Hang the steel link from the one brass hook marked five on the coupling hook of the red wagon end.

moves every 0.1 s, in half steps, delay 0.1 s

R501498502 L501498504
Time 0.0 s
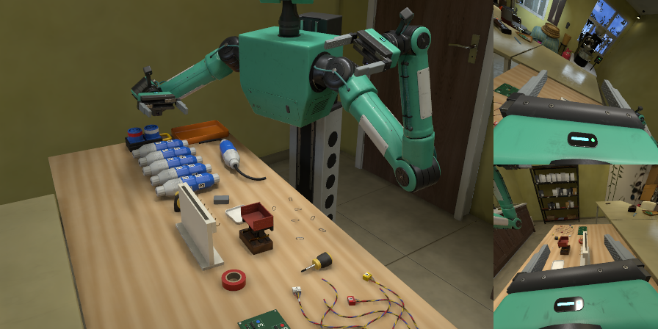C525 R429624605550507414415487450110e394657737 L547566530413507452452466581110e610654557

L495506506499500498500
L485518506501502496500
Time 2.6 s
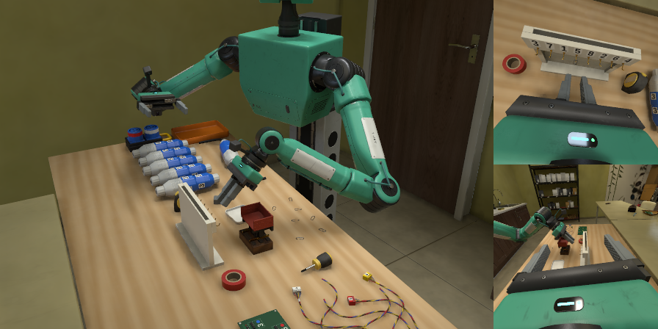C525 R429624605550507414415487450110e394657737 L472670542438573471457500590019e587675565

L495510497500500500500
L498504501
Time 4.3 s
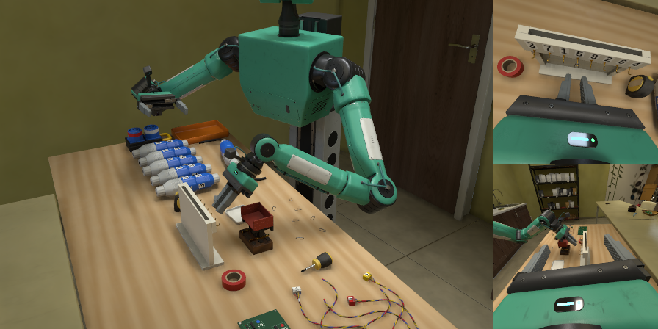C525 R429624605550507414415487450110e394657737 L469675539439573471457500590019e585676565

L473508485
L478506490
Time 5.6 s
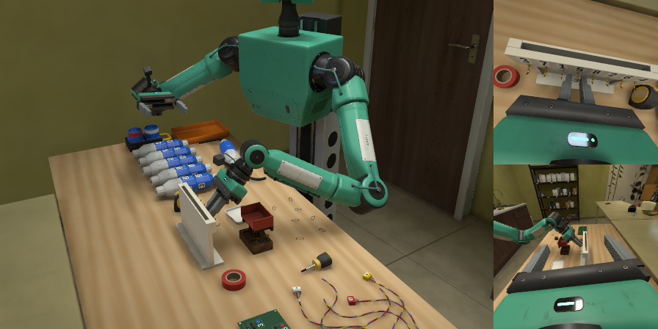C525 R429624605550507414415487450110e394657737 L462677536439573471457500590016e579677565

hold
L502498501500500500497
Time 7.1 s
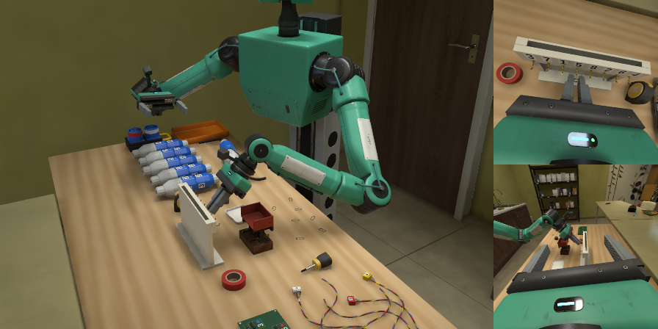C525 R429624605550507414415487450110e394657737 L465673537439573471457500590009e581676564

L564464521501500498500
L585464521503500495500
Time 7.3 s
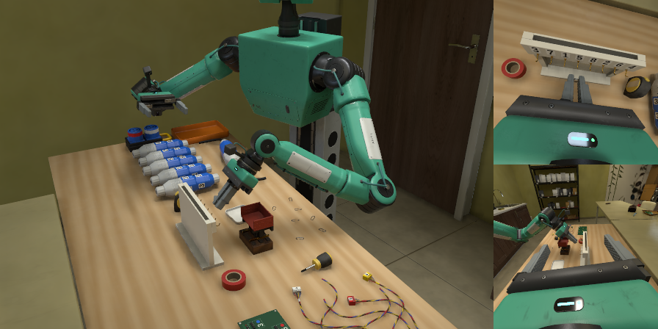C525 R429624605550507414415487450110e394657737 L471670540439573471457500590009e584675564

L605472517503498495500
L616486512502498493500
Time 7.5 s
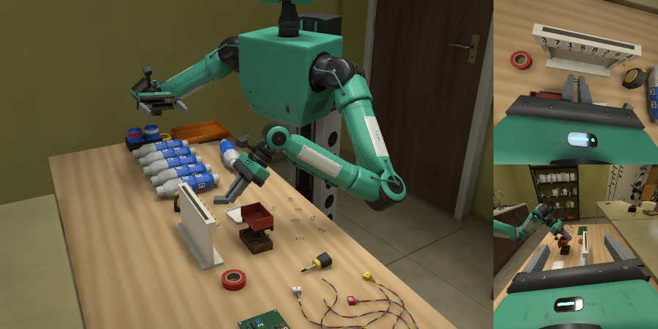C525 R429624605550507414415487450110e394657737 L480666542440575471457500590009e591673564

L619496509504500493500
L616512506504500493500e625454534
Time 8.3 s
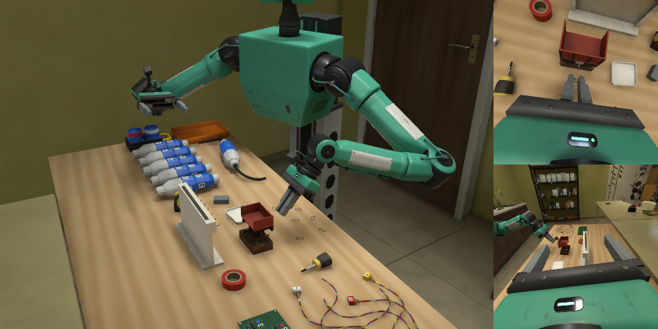C525 R429624605550507414415487450110e394657737 L514680544446580474456500590009e631663579

L501520502
L501510502
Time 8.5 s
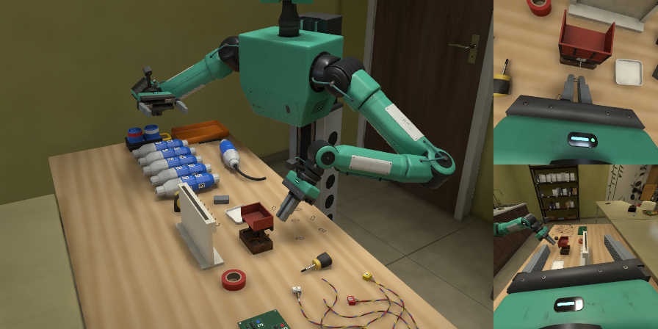C525 R429624605550507414415487450110e394657737 L514685544446580473456500590009e631664581

hold
L501500502
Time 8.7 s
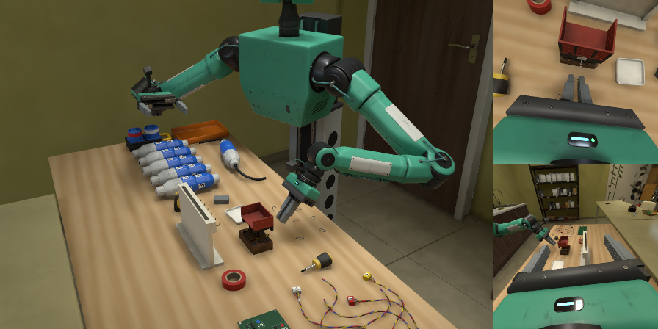C525 R429624605550507414415487450110e394657737 L514686544446580473456500590009e631665581

hold
hold
L492498500500502500500
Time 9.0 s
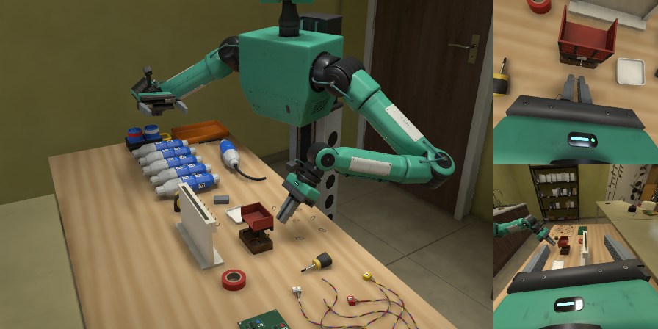C525 R429624605550507414415487450110e394657737 L514687544446580473456500590009e631665581

L481496499
L476496497500502500500
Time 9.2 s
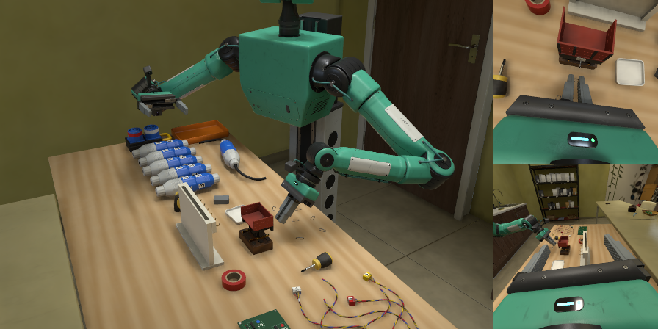C525 R429624605550507414415487450110e394657737 L513687544446580474456500590009e631665581

L480498495
L482498495
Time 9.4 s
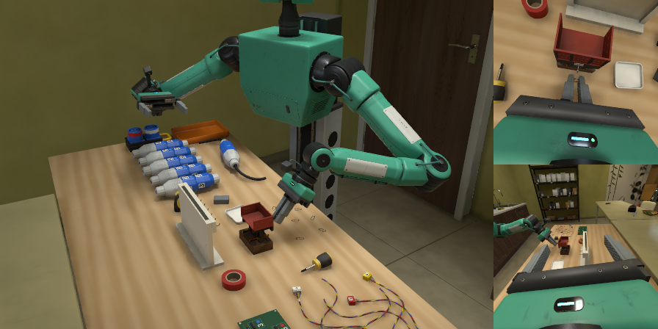C525 R429624605550507414415487450110e394657737 L510686543446580474457500590009e628666579

L484498496
L489502497
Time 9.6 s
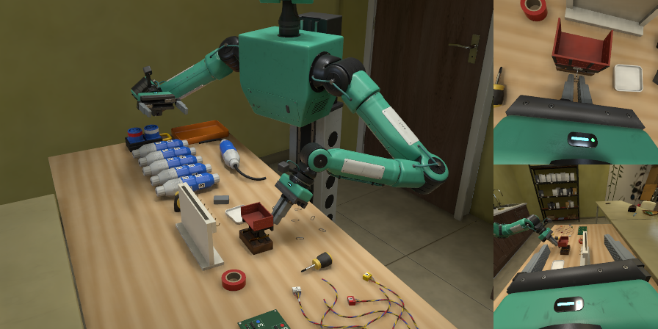C525 R429624605550507414415487450110e394657737 L509686543446580474457500590009e626667578

L493506496
L498510499
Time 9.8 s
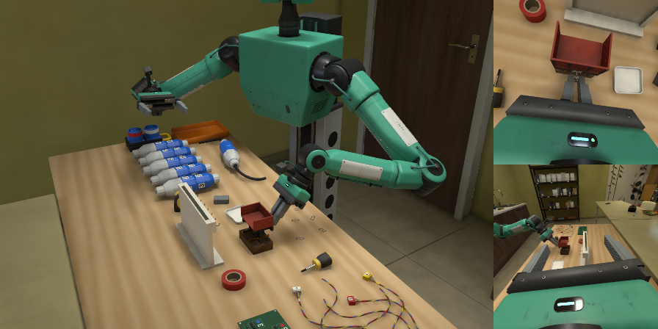C525 R429624605550507414415487450110e394657737 L507687542446580474457500590009e624668578

L498510501
hold
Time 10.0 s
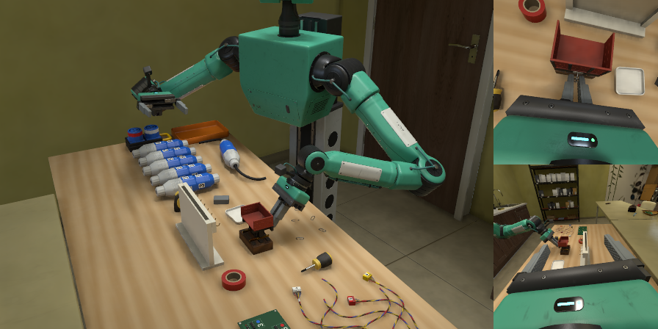C525 R429624605550507414415487450110e394657737 L507688542446580474457500590009e624669578

L501500502
hold
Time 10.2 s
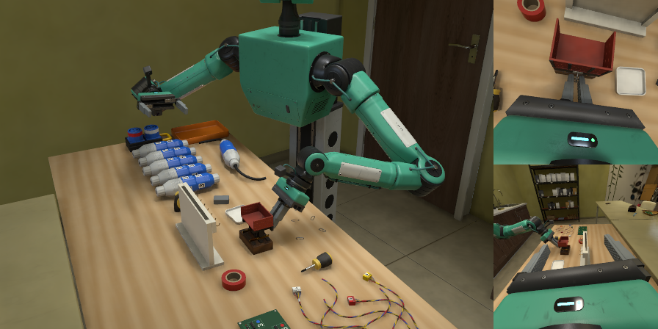C525 R429624605550507414415487450110e394657737 L506689542446580474457500590009e623669578

hold
L501498502500500500523
hold
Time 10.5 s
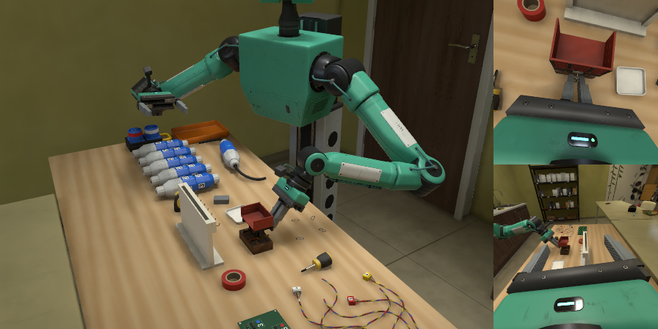C525 R429624605550507414415487450110e394657737 L507689542446580474457500590009e624669578

hold
hold
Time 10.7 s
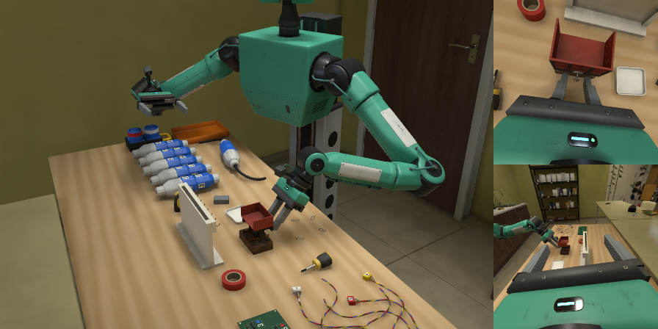C525 R429624605550507414415487450110e394657737 L506689542446580474457500590032e623669578

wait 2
L510494505
L520486511500500500513
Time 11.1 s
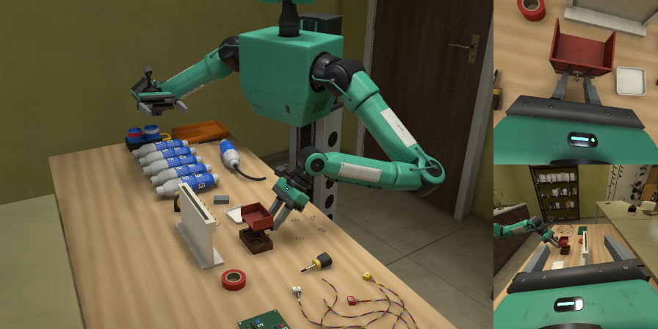C525 R429624605550507414415487450110e394657737 L507689542446580474457500590032e623669578

L532470516
L539456518498500501530
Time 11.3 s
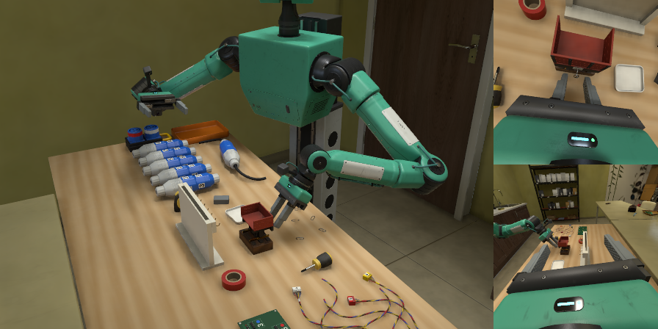C525 R429624605550507414415487450110e394657737 L509687543446580474457500590043e626668579

L539440520
L537430520500500500508
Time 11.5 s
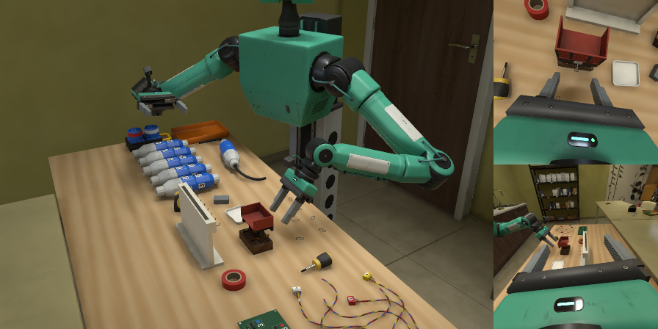C525 R429624605550507414415487450110e394657737 L513682545445580474457500590062e630664579

L534430517
L529438514
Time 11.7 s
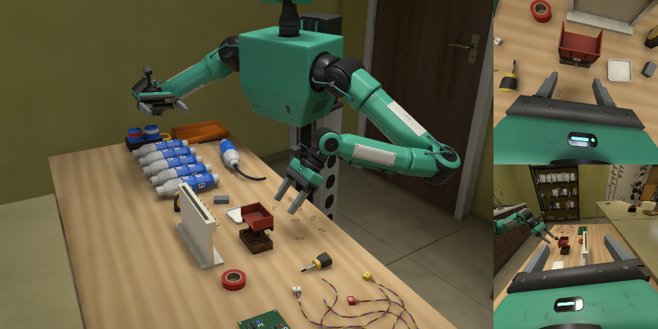C525 R429624605550507414415487450110e394657737 L517674547445580474457500590070e633659579

L522452512
L515466508
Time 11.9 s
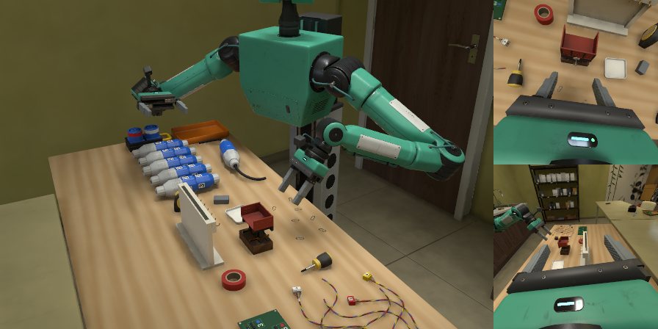C525 R429624605550507414415487450110e394657737 L519669548445580474457500590070e636656578

L508484506
hold
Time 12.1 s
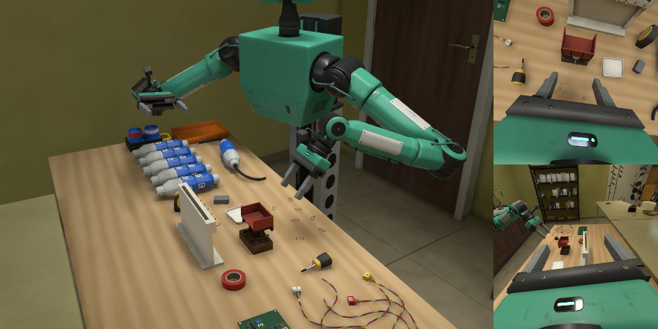C525 R429624605550507414415487450110e394657737 L521665549445580474457500590070e637654578

hold
hold
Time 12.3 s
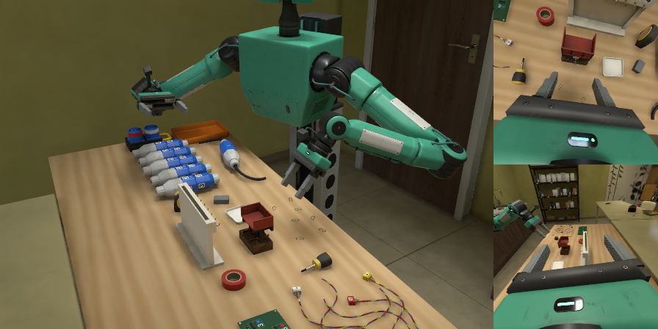C525 R429624605550507414415487450110e394657737 L521665549445580474457500590070e637654578

hold
hold
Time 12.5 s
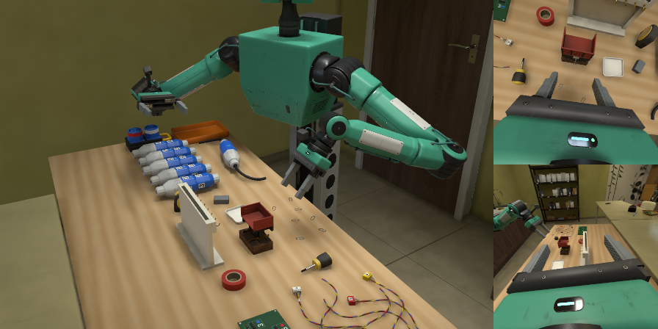C525 R429624605550507414415487450110e394657737 L521665549445580474457500590070e637654578

hold
hold
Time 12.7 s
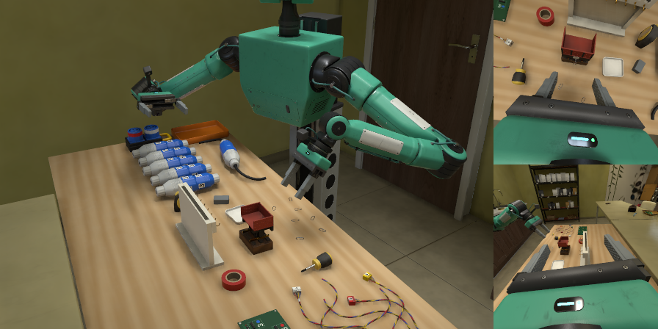C525 R429624605550507414415487450110e394657737 L521665549445580474457500590070e637654578

hold
hold
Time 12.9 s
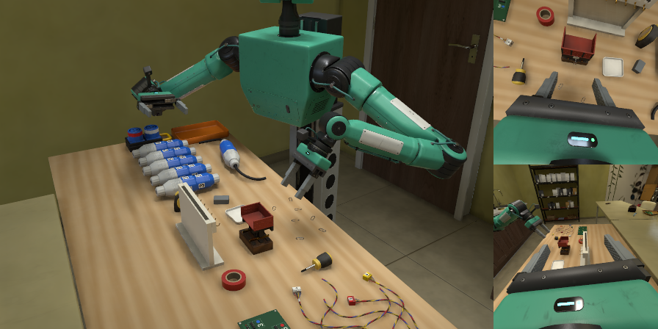C525 R429624605550507414415487450110e394657737 L521665549445580474457500590070e637654578

done
